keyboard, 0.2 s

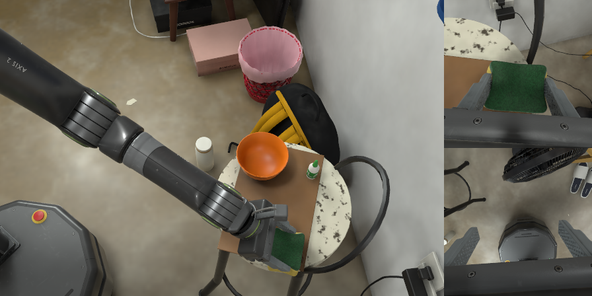R -156 651 -24, 0 100 0, -62 0 -79, 110. L 127 900 278, 64 75 -15, -23 0 -97, 71. Camera 1588, -1 87 50, 100 1 0

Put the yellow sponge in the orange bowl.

L> d7 r1 w12 x1
